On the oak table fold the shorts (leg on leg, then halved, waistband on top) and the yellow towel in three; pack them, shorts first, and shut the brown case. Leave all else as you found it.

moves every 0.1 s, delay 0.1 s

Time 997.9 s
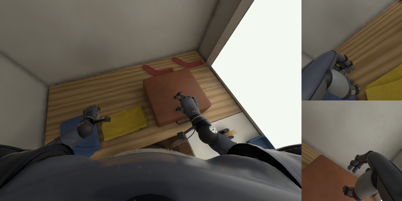C564 R541644313478578559474437573040t515520625i524575625m507575625r490540566l479539559e613608209 L419675309493598519533520408036t515479624i521427625m504427625r487427622l472425609e384604218 E500563

R517510494506500502500e464506457
R514509496505500501500e452511460
R513509498504500501500e429518460
R516512496504500501500e410519467
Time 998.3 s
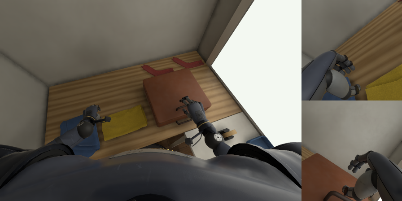C564 R548647312476572565475431568041t515519625i524575625m507575625r490540566l479539559e592613191 L419675309493598519533520408036t515479624i521427625m504427625r487427622l472425609e384604218 E500563

R519517492505500501500e417515481
R518514492506500502500e448509494
R514510496505500502500e478505500
R510506499503500501500e494502502
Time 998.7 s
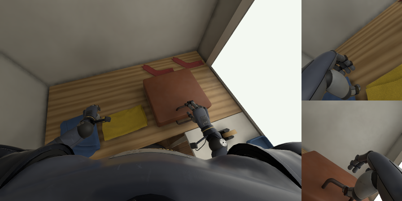C564 R556653309475567570477426563041t515519625i524575625m507575625r490540566l479539559e569617186 L420675309494598519533520408036t515479624i521427625m504427625r487427622l472425609e384604218 E500563

Re499500501
hold
hold
hold
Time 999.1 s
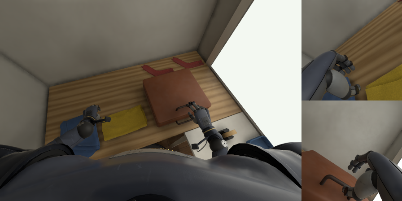C564 R557654309475566570477425562041t515519625i524575625m507575625r490540566l479539559e568618187 L419675309493598519533520408036t515479624i521427625m504427625r487427622l472425609e384604218 E500563

hold
hold
R501500501
hold
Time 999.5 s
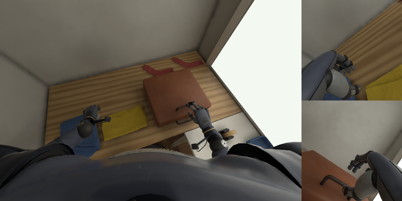C564 R557654309475566570477425562041t515519625i524575625m507575625r490540566l479539559e568618187 L419675309493598519533520408036t515479624i521427625m504427625r487427622l472425609e384604218 E500563

hold
hold
R500501502e505501501
R501503504499500500500t500501500e510501503
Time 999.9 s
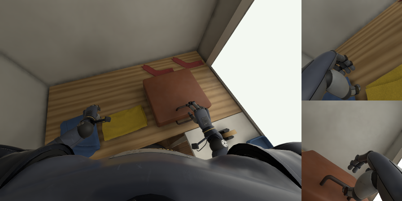C564 R557654310475566570477425562041t515519625i524575625m507575625r490540566l479539559e569618187 L419675309494598519533520408036t515479624i521427625m504427625r487427622l472425609e384604218 E500563

R501506507498500500500t500506499i500497499m500497499r500500499e516502506
R500509510498500499500t500504500i500496500m500496500r500499500e520503509
R499511511497500499500t500507499m500497499r500500499e518504511
R499511511497500499500t501517496i499492499m499492498r500500497l500500498e513505512
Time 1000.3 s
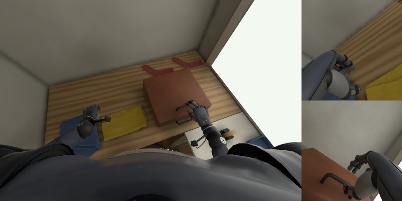C564 R557657313475569568477428565032t515524624i524571625m506571625r490540566l479539559e576619191 L419675309493598519533520408036t515479624i521427625m504427625r487427622l472425609e384604218 E500563

R498511512498501499500t500501500i500499500m500499500r500501500l501500500
R497512511498501499500t500507498i499495499m500495499r500500499l501500499
R496511511499500500500t499494502i500500501m500500501r500500502l500500501
R497510510t500501500i500499500r500500501
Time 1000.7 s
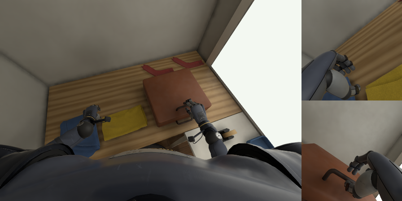C564 R556662318476571566476429567020t515532623i523566625m506566624r490540565l479539558e577622196 L419675309493598519533520408036t515479624i521427625m504427625r487427622l472425609e384604218 E500563

R498507507t501509498i500495499m500496499r500500498l500500499
R498505504t500500501i500499500m500499500r500500501l500500501
Rt500505499i500496499m500497499r500500499l500500499
Rt499492502i501503501m500502502r500500502l500500501
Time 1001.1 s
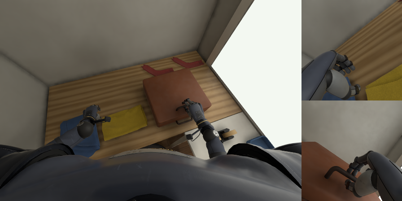C564 R555665320476571567476429567016t516533623i523564625m506565624r490540565l478539559e576624198 L419675309493598519533520408036t515479624i521427625m504427625r487427622l472425609e384604218 E500563

Rt499494501
Rm500502501
Rt500504500i500496500m500496500
Ri500495500m500495500
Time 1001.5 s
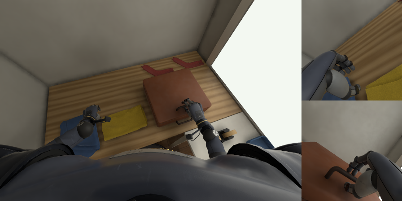C564 R555665320476571566476429567022t515529624i524565625m506565625r490540566l478539559e576623198 L419675309493598519533520408036t515479624i521427625m504427625r487427622l472425609e384604218 E500563

Ri500495500m500495500
Rt500504500i500495500m500495500
Ri500495500m500495500
Rt500503500i500494500m500495500
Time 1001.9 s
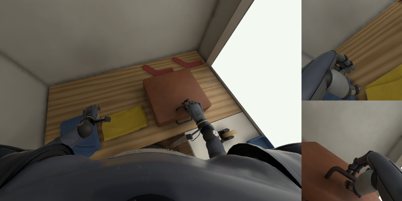C564 R555665320476571566476429567009t515535624i524558626m506558626r490540566l478539559e576623198 L419675309493598519533520408036t515479624i521427625m504427625r487427622l472425609e384604218 E500563

Rt500504500i500494500m500494500
Rt500499500i500494500m500494500
Rt500501499i499498499m500499499
Rt501510496i498495497m500497497r500500498l501500499
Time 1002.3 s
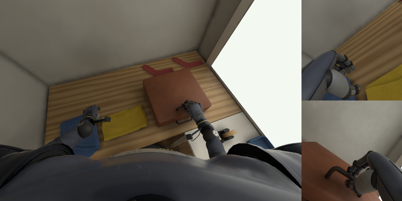C564 R555665320476571567476429567004t515535624i524554626m506553626r490540566l478539559e576623198 L419675309493598519533520408036t515479624i521427625m504427625r487427622l472425609e384604218 E500563

Rt502519493i497492496m499494496r500500497l501500497
Rt502522492i498490496m499492496
Rt502519493r500500497l501500497
Rm500493496r500500497
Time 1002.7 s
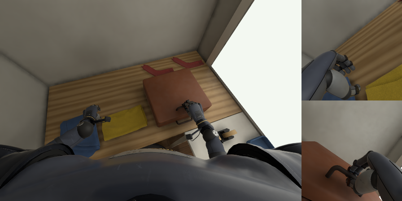C564 R555665320476571566476429567000t515540623i524553625m505551624r490540563l479539556e576624198 L419675309493598519533520408036t515479624i521427625m504427625r487427622l472425609e384604217 E500563

Ri497489495r500500497l500500498
Rr500500497l500500498
Rt502517493l500500498
Rr500501497l500501498
hold
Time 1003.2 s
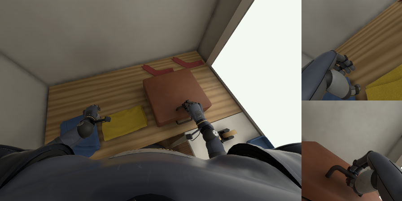C564 R555665320476571566477429567000t515540623i524552625m506551624r491540559l479540553e576624198 L419675309493598519533520408036t515479624i521427625m504427625r487427622l472425609e384604217 E500563

hold
R500498499t501517493r499501499l500501499
R500497499499500499500
R500495499
R500494500499499499500m499494497r500501499l500501499
